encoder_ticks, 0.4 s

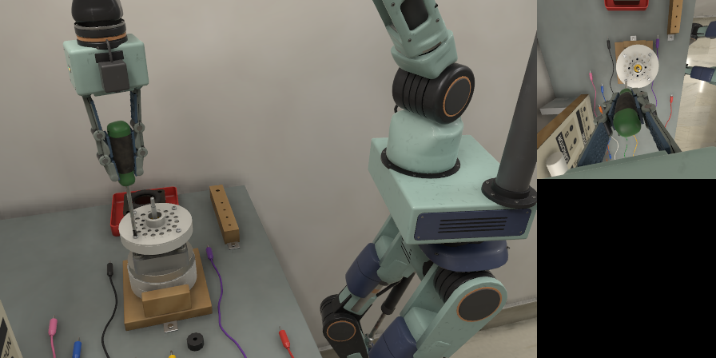R joints -30 30 -21 78 11 74 75, 556 157 295, 0 1 -100, -91 -40 0, 26. Torso joints 387. Base. Camera 385 810 642, -6 -86 -51, -100 7 0
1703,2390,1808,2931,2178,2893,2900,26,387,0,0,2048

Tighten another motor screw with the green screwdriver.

1633,2412,1695,2931,2246,2898,3451,0,386,0,0,2048
